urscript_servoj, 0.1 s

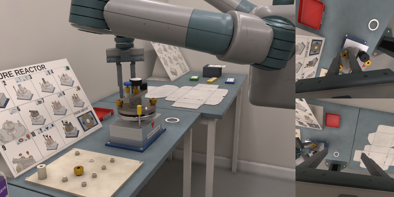R joints 122 25 -95 87 -62 100 -117, 591 -109 368, 0 0 -100, 0 -100 0, 128. L joints 105 33 -99 112 -78 86 -164, 538 128 148, -3 2 -100, -88 -48 2, 30. Torso joints 629. Base. Camera 42 1028 414, 40 -88 -27, -91 -41 -2
servoj([2.1278, 0.4343, -1.6537, 1.5183, -1.0747, 1.7475, -2.0343]) # right
rq_move(0) # right
servoj([1.8273, 0.5700, -1.7291, 1.9524, -1.3563, 1.4999, -2.8564]) # left
rq_move(195) # left
set_torso([0.629])
set_base([0.000, 0.000, 0.0000])

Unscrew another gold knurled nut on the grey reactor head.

servoj([1.8091, 0.5711, -1.7365, 1.9575, -1.3769, 1.4881, -2.8497]) # left
set_base([0.000, 0.000, -0.0003])
